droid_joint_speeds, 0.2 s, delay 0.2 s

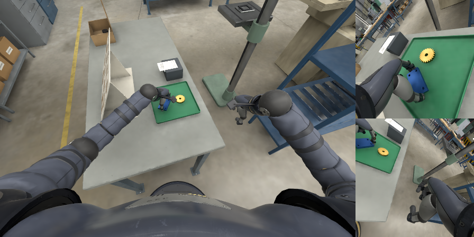R joints 13 46 -20 133 31 -92 41, 437 -243 944, -7 0 -100, 100 0 -7, 26, tips 16 19 107, 16 75 108, 6 44 75, -10 40 66, -21 39 59. L joints 35 19 -47 84 21 -63 27, 598 73 818, 0 0 -100, -95 30 -1, 75, tips 15 -4 125, 23 -94 126, 6 -94 125, -10 -40 60, -21 -40 54. Torso joints 744. Base. Head 0 59. Camera 118 0 1440, 52 0 -85, 0 -100 0

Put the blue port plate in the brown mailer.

[-0.01, 0.01, 0.01, 0.01, 0.00, 0.00, 0.00, 0.73, 0.000, 0.000, 0.000, 0.000, 0.000, 0.000, 0.000, 0.000, 0.000, 0.000, 0.000, 0.000, 0.000, 0.000, 0.000, 0.03, 0.03, 0.03, 0.13, 0.03, -0.13, 0.01, 0.37, 0.000, 0.000, 0.000, 0.000, 0.000, 0.000, 0.000, 0.000, 0.000, 0.000, 0.000, 0.000, 0.000, 0.000, 0.000, 0.000, 0.000, 0.000, 0.00, 0.00, 0.00]
